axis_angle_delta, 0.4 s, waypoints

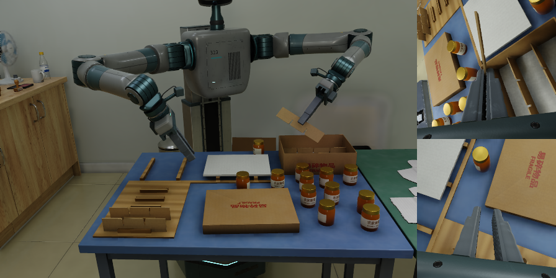R 609 -385 171, 0 50 -87, 94 -30 -17, 19. L 556 95 179, 0 -71 -70, -59 56 -58, 2. Base. Camera 1588 -747 603, -86 38 -35, 42 91 -5

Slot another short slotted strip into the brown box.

right position: 2.9 -14.2 -4.6; rotation: -0.95 0.09 -0.30 27.6
left position: 0.5 2.4 -1.4; rotation: 0.65 -0.45 -0.62 29.5; gripper: 0.0
base: 0.0 0.0 0.0
